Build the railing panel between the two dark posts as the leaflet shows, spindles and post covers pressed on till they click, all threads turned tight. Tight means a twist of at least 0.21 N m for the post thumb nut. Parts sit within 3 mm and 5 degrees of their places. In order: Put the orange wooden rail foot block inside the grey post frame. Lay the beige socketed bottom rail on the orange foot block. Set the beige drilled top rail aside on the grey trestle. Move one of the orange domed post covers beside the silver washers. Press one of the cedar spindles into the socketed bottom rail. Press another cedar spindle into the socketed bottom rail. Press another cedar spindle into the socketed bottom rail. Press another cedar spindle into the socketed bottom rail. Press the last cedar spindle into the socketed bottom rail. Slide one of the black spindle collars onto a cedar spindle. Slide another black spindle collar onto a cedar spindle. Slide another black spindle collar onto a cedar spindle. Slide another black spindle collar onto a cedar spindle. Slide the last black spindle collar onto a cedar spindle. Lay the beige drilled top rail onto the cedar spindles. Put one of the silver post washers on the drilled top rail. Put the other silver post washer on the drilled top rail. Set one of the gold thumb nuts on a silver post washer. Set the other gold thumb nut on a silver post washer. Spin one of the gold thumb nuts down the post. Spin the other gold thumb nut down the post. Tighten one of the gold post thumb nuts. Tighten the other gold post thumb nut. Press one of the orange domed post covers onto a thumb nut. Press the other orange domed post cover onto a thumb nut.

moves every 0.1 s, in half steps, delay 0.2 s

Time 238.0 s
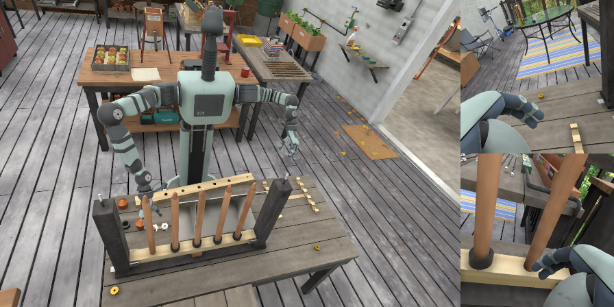C543 R457751394548587489477500403062t512502605i520576606m505576605r492534555e409650444 L607714491462587468436500577053t513494605i520428605m505428605r492467555e592686588

R393554541497502495500
R395556540499502494500
R400558537
R408560534498502496500
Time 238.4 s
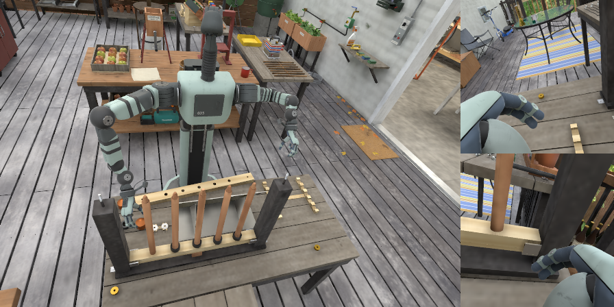C543 R435762402551585487476500403062t512502605i520576606m505576605r492534555e397660451 L607714491462587468436500577053t513494605i520428605m505428605r492467555e592686588

R426562527
R445562520499500498500
R470550512499500498500
R486534509
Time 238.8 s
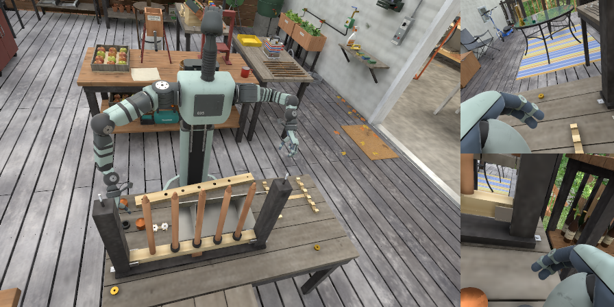C543 R415777410554583486475500403062t512502605i520576606m505576605r492534555e393673456 L606714491462587468436500577053t513494605i520428605m505428605r492467555e593686588

R497516504
hold
hold
hold
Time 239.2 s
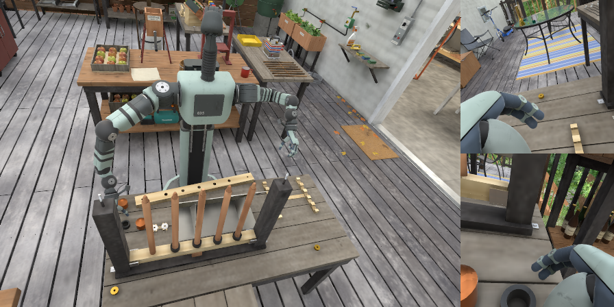C543 R412784411555583486475500403062t512502605i520576606m505576605r492534555e395682458 L606714491462587468436500577053t513494605i520428605m505428605r492467555e593686588

R501506502t500502500i500498500m500497500
R503512501t500506500i500494500m500493500
R504522500t500509500i500491500m500490500
R506528499t500511500i500489500m500489500
R506524499t500510500i500489500m500490500
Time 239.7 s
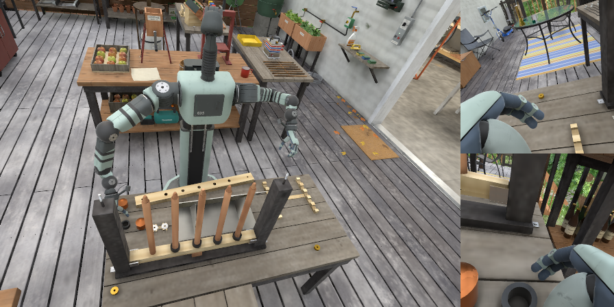C543 R413785411554583486475500403058t512503605i520574606m505574605r492534555e396683458 L606714491462587468436500577053t513494605i520428605m505428605r492467555e593686588

R505516502t500509500i500495500m500495500
R501508502t500498500m500496500
Rt500503499i499497499m500498499
R501502502t500509499i499494499m500496499r500500498
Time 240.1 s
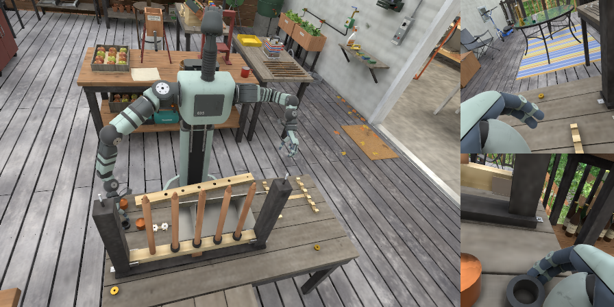C543 R414790410555583486475500403037t512513605i520563606m505563606r492534555e398688458 L607714491462587468436500577053t513494605i520428605m505428605r492467555e593686588

Rt501515497i499493498m500495498
Rr500500498
R501500502500498500500t501515498i499491499m500493499r500500498
Rr500500498
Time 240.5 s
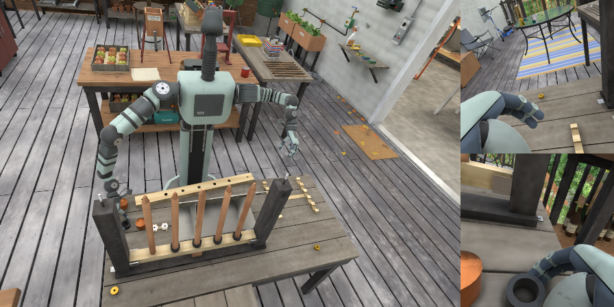C543 R414790410555583485474500403035t513514605i520562605m505561605r492534554e399689458 L607714491462587468436500577053t513494605i520428605m505428605r492467555e592686588

Rt500514498r500500498
R499498503r500500498
R498490501
R500474500t501515497r500500498
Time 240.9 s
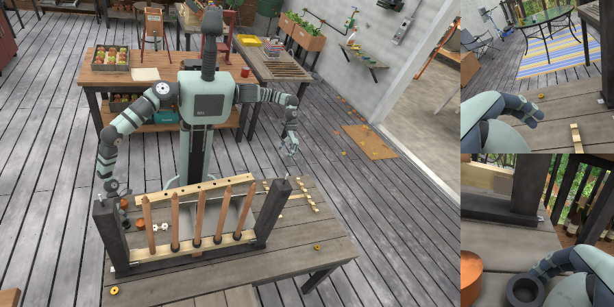C543 R414790410555583486475500403035t513514605i520562606m505561605r492534551e399689458 L607714491462587468436500577053t513494605i520428605m505428605r492467555e592686588

R503446496500502500500
R506422495
R518404491500504500500r500501498e461404506
R527394487500504500500e455398522
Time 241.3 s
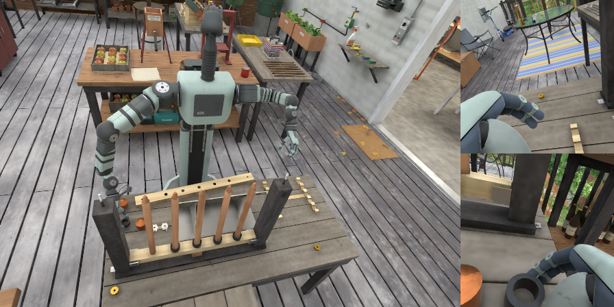C543 R414783410554583486475500403035t512514605i520562606m505561605r492534549e396683457 L606714491462587468436500577053t513494605i520428605m505428605r492467555e593686588

R534392483499504498500e456404533
R538394482499504498500e474410528 Le500500500
R540392478499504498500r500501499e501404506
R541384474499506498500
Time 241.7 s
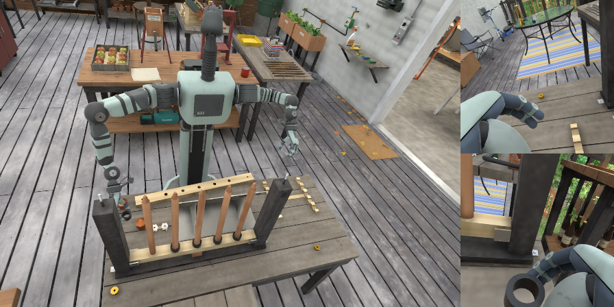C543 R419761407553583484472499404035t512514605i520562606m505561605r492535548e388662461 L606714491462587468436500577053t513494605i520428605m505428605r492467555e592686588

R541378471500506500500
R541378474500506500500
R539376474500506500500e550386507
R539378474e559390511
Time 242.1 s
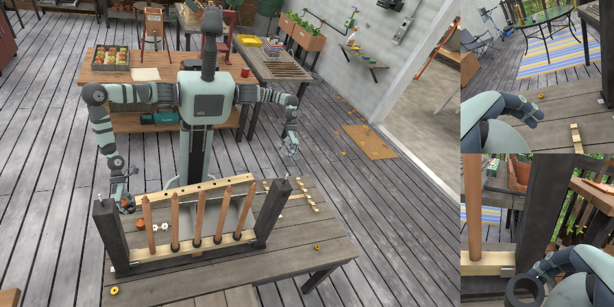C543 R426740402553583482468500405035t512514605i520562606m505561605r492536547e390641462 L606714491462587468436500577053t513494605i520428605m505428605r492467555e593686588

R539378474500504500500
R539380474500506500500
R539378474499506498500
R540380476500506500500
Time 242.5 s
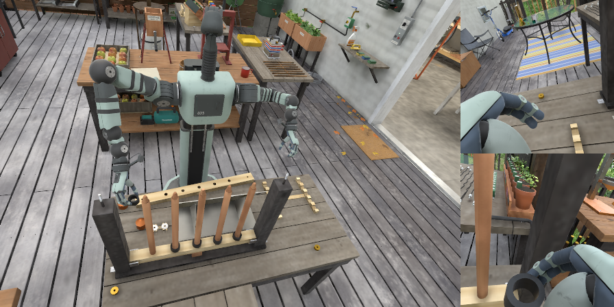C543 R434715397552583480464500407035t512514605i520562606m505561605r492536547e401618465 L607714491462587468436500577053t513494605i520428605m505428605r492467555e592686588

R538380477500506500500
R540380476500506500500
R538384473500504500500
R538388468498504501500
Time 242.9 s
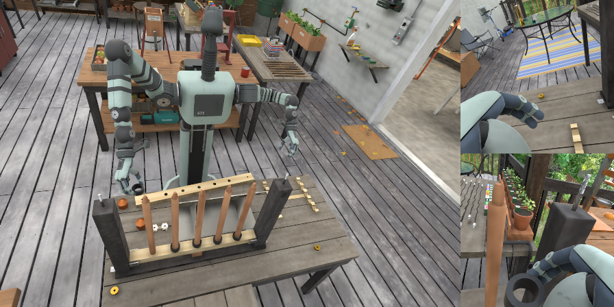C543 R443687391550583477459499409035t512514605i520562606m505561605r492536547e414602474 L607714491462587468436500577053t513494605i520428605m505428605r492467555e592686588

R536408460500504500500
R535430448500504500500
R527462438500504500500
R523488433
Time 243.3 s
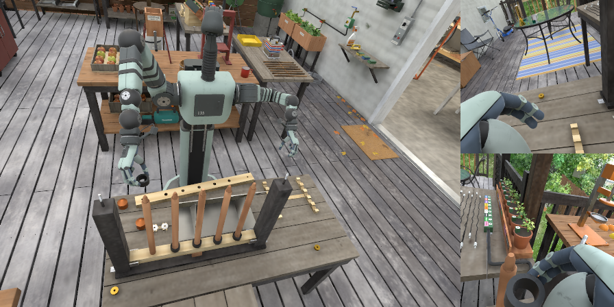C543 R451666384549583475456499410035t512514605i520562606m505561605r492536547e424594480 L607714491462587468436500577053t513494605i520428605m505428605r492467555e593686588

R513504445
R507506463
R501502484
R499500498
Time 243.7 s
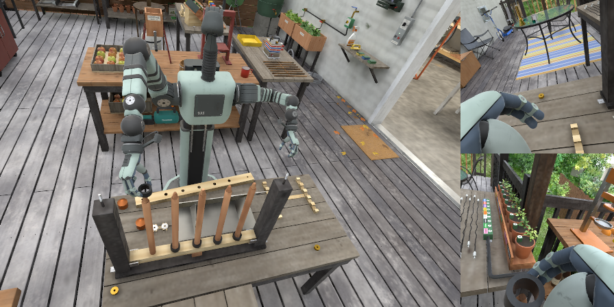C543 R456663371549584475455499411035t512514605i520562606m505561605r492536547e431597472 L607714491462587468436500577053t513494605i520428605m505428605r492467555e592686588

hold
hold
hold
hold
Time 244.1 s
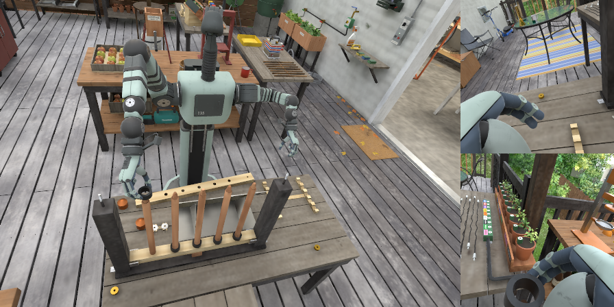C543 R456663370549583474455499411035t512514605i520562606m505561605r492536547e431598470 L607714492462587468436500577053t513494605i520428605m505428605r492467555e592686588

hold
R496500502
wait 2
R498506501
R496516502
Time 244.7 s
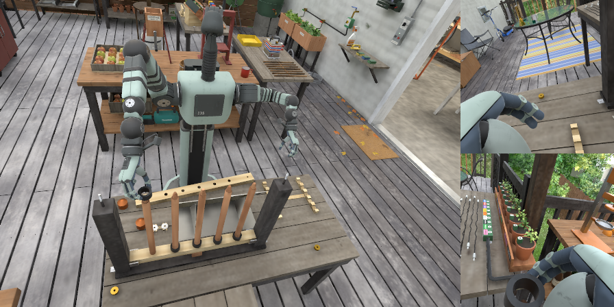C543 R456664370549583474455499411035t512514605i520562606m505561605r492536547e431598470 L607714491462587468436500577053t513494605i520428605m505428605r492467555e592686588

R495532503
R495546503
R496554502
R498560501
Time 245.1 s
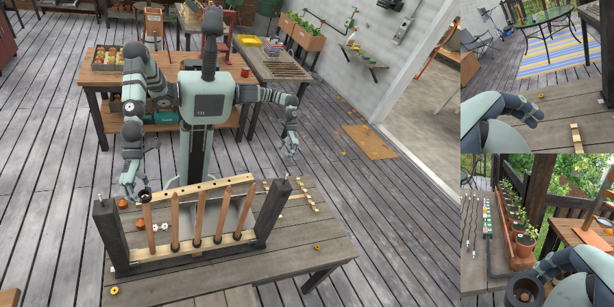C543 R456669370549583474455499411035t512514605i520562606m505561605r492536547e431599468 L607714491462587468436500577053t513494605i520428605m505428605r492467555e592686588

R499574503
R499590503
R498608501
R498620501
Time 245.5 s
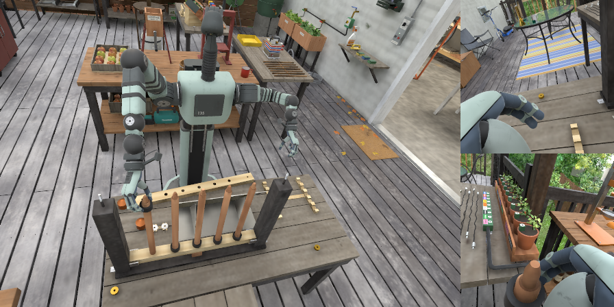C543 R456681370549583475455499411035t512514605i520562606m505561605r492536547e430603462 L607714491462587468436500577053t513494605i520428605m505428605r492467555e592686588

R496626502
R496626502
R496626502
R497624504
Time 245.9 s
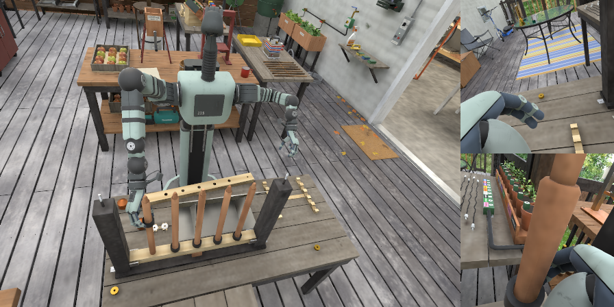C543 R456709369549583475456499410035t512514605i520562606m505561605r492536547e431615451 L607714491462587468436500577053t513494605i520428605m505428605r492467555e592686588

R497624504
R498624501
R498624501t503515497i500492498m499493498
R498620501
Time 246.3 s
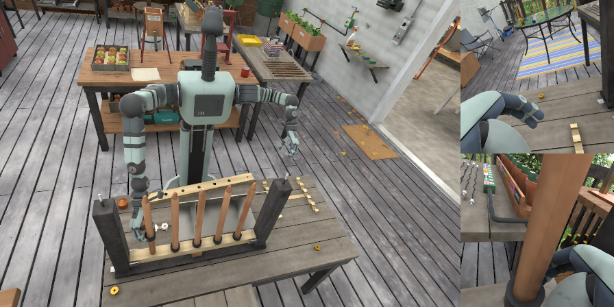C543 R456735369550583475456500410035t512514605i520562606m505561605r492536547e432634440 L607714491462587468436500577053t513494605i520428605m505428605r492467555e592686588

R496604502
R497584504
R499554503t500515497m500495498
R501530502
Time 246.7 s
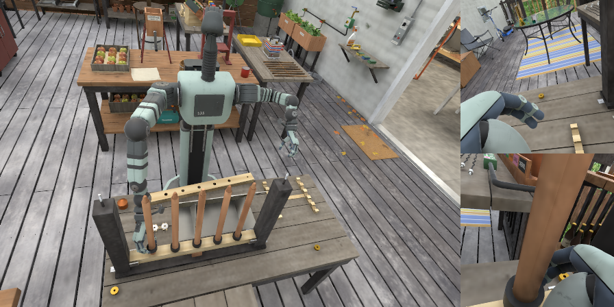C543 R456759369550583475456500410034t514514605i520562605m505560605r492536547e435656435 L607714491462587468436500577053t513494605i520428605m505428605r492467555e592686588

R500510500
hold
hold
hold
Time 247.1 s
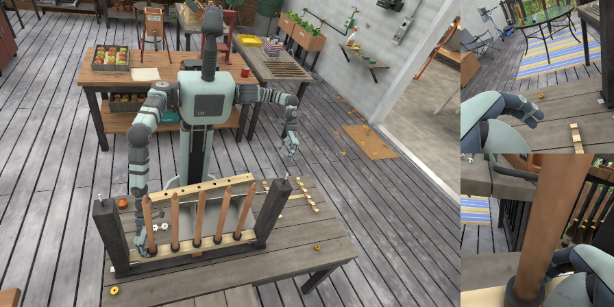C543 R457765369550583475456500410034t513514604i521562605m505560605r492536547e436664435 L607714491462587468436500577053t513494605i520428605m505428605r492467555e592686588

hold
R499498503t500508499i500496499m500497499 L492510493506502499500t500503500i500497500m500497500
Rt500501500i500500501m500499500 L485526483513506500500t500507500i500493500m500493500
R499498503t500499500i500501500m500501500 L472546469523512498500t500510500i500490500m500490500
R499496503 L457564458530516494500
R497492504t500499500i500501500m500501500 L443576456535516490500
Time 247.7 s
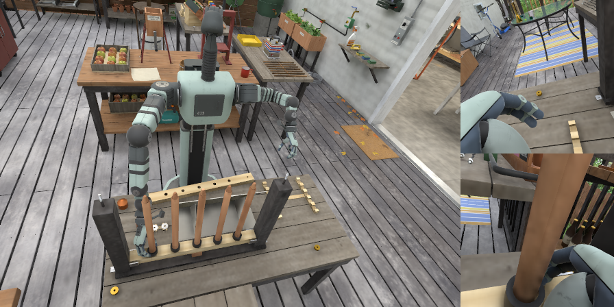C543 R457765369550583475456500410035t513514604i521562605m505561605r492536547e436664435 L606716490462588471437498578056t513495605i520426605m505426605r492467555e596685586

R494484510i500501500m500501500 L435584463534516488500
R489472519t500495500i500506500m500505500 L431584473526514485500
R485460528t500493500i499509499m500510500r500499504 L432582484519512484500
R483450544t500491500i499512499m500512500r500498505 L429580492514510482500
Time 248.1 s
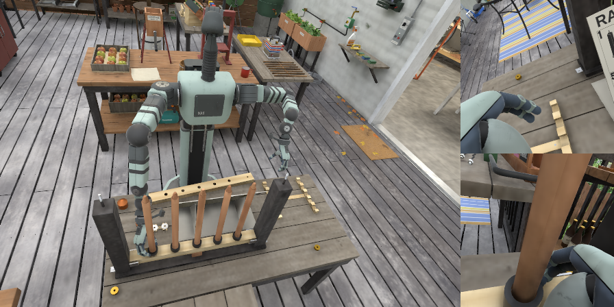C543 R457764370550583475456500410039t513512605i521564606m505562605r492536547e435662435 L597730483464593496445483582074t513504605i520417605m505418605r492467555e613673568

R484444559501498502500t500490500i499512500m500513500r500498506 L427582500511510481500
R485456579501492506500t500489500i500511500m500512500r500499505 L419580508505512482500
R489476592501484511500t500493500i500506500e499456507 L412574516498512483500e471530327
R493498599501476515500r500500502 L411560528495512485500
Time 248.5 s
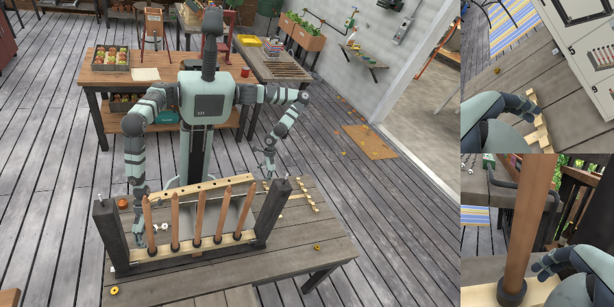C543 R453754379549583475456499410060t513503605i520577605m505575605r492534551e431650436 L581750480478597513450477583074t513504605i520417605m505417605r492467555e621658534

R496512597501472520500 L415546535492512488500
R496520589501472520500r500500501 L424538537489512492500e431548387
R499520572500476518500 L443530534490510494500e407528368
R497520557501480515500 L463524529491508491500e403526383
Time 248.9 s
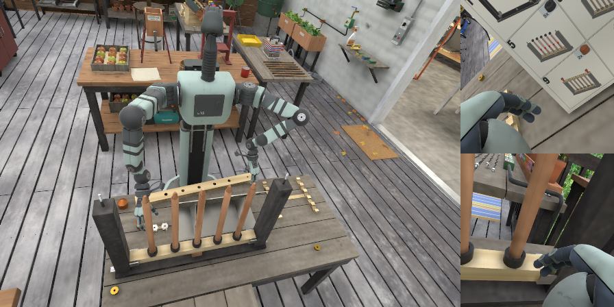C543 R451753398543589483470496405074t512496605i520583605m505582605r492534555e432644437 L563764485489599512455484588074t513504605i520417605m505417605r492467555e614668504

R496518551502482513500 L462522523490508494500e420542428
R497518557502482513500 L467526527490506494500
R499522580500474518500 L467538529490506494500
R499532603501466524500 L472550529490506494500
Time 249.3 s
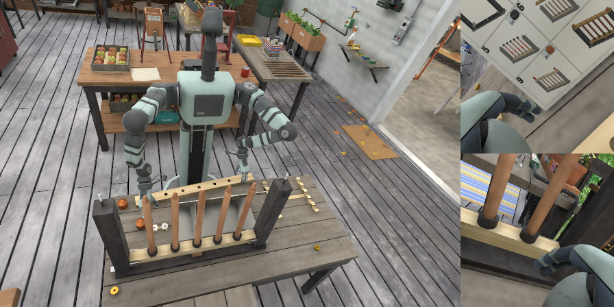C543 R450757411535593489486494401074t512496605i520583605m505583605r492534555e434648436 L554770491495600507460492591074t513504605i520417605m505417605r492467555e596676482

R497538613501462529500 L482546518
R497540613501462529500e482590504 L491532509497502499500
R495542609500462527500e443592515 L499516503
R497544599501466524500e419586530
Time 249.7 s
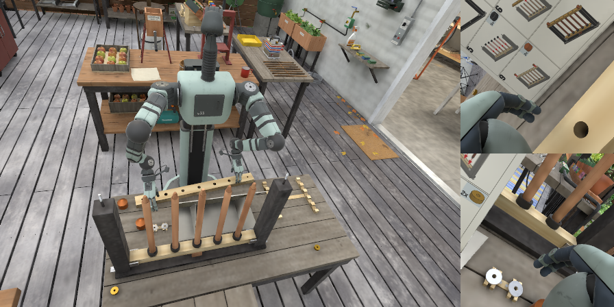C543 R449764431521598496509494401074t512496605i520583605m505583605r492534555e436661435 L548779496499600501463499593074t513504605i520417605m505417605r492467555e584690479

R496550580501472520500e427576538
R497552557500480513500e446564535
R499544534500488509500e468544527
R501530515500494504500e485522514 L501500502
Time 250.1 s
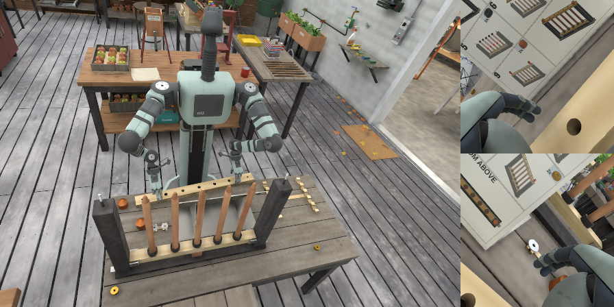C543 R448774451504600499532498405074t512496605i520583605m505583605r492534555e423679440 L548781496499600500463499593074t513504605i520417605m505417605r492467555e583691479

R501516506e494508505
hold
hold
hold
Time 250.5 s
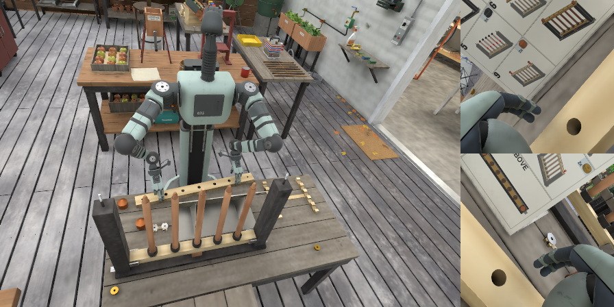C543 R448781455500600499538499407074t512496605i520583605m505583605r492534555e418686444 L548781496499600500463499593074t513504605i520417605m505417605r492467555e583691479

hold
R503498501 L501500502
R504498503 L504500503
R504498503
hold
R501498502
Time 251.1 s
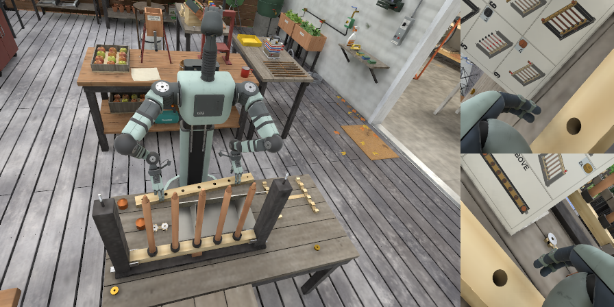C543 R448781455501600499538499407074t512496605i520583605m505583605r492534555e418686444 L548781497499600500463499593074t513504605i520417605m505417605r492467555e583691479

hold
L501502502
R499506503 L501508502
R499514503 L499516503
R501526502500498500500 L499528503
R499534503 L501536502
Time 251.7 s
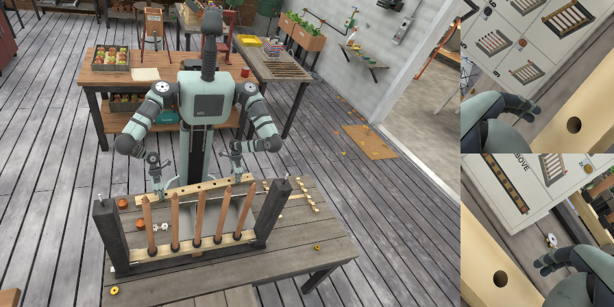C543 R448781455501600500538499407074t512496605i520583605m505583605r492534555e418686444 L548782497499600500463499593074t513504605i520417605m505417605r492467555e582691478

R498532501 L501532502
R500522500 L499522503
R501510502
L501502502
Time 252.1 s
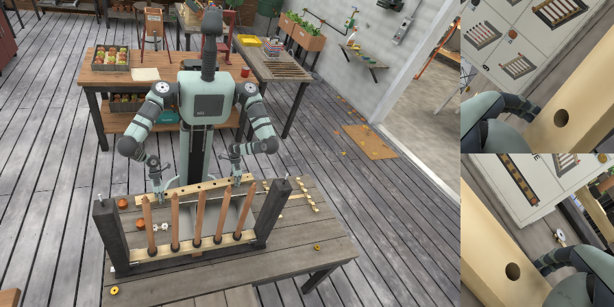C543 R448788455501600500538499408074t512496605i520583605m505583605r492534555e420689445 L548788497499600501463499593074t513504605i520417605m505417605r492467555e579695479

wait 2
Rt500501500i500498500m500498500 Lt500498500i500503500m500502500
Rt500505500i500494500m500495500 Lt500495500i500506500m500505500
Rt500508500i500491500m500491500 Lt500492500i500509500m500509500
Rt500510500i500489500m500490500 Lt500490500i500510500m500510500
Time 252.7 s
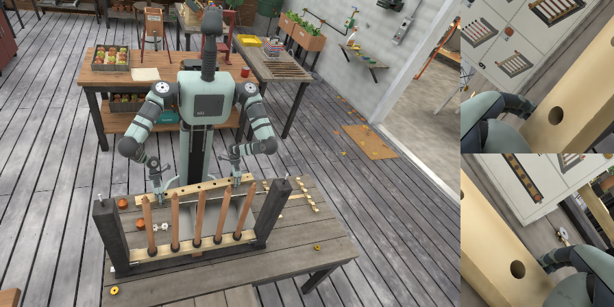C543 R448789455501600500538499408073t513496605i520582605m505582605r492534555e420690445 L548789497499600501463499593072t513503605i520419605m505418605r492467555e578696479

R499498503498500501500t500511500i500495500m500489500 Lt500489500i500506500m500511500
Rt500504500i500495500m500495500 Lt500496500i500501500m500505500
Rt500504500i500497500m500498500 Lt500495500i499503500m500502500
Rt501516499i499491500m500493499r500500498 Lt501483499i499509500m500507499r500499498
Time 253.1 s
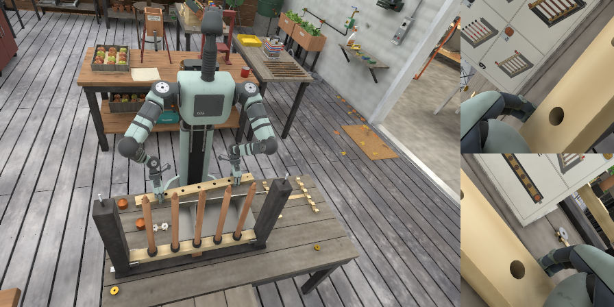C543 R448789455500600499538499408055t513505605i520573605m505572605r492534555e420690445 L548789497499600500463499593055t513495605i520427605m505427605r492467555e578696479

Rt501529496i499486499m500487497 Lt502470495i499515499m500513497r500500497
Rt502533494i499484498m500485496r500500497 Lt502468494i499517499m500515497
Rt502533493i499482498m500483496 Lt502467493i499518498m499517496r500500498
Rr500500498 Lr500500498
Rr500500498 Lr500500498
Rr500500498 Lr500500498
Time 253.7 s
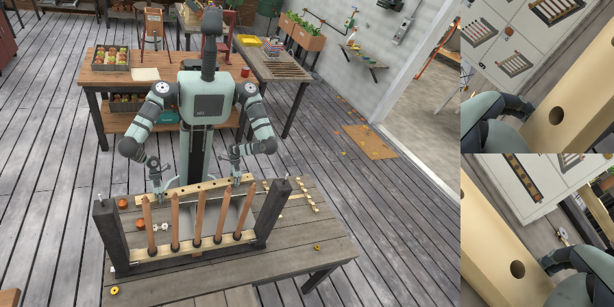C543 R448789455500600499538499408052t513507605i520571605m505571605r492534552e420691446 L548789497499600501463499593052t513493605i520428605m505428605r492466552e578696479

hold
R501498502r500500498 Lr500500498
R501490502 L501490502
R501478502 L500480500
R500460500r500501498 L501462497r500499498
R501444497501502502500e475458494 L504448494500502500500
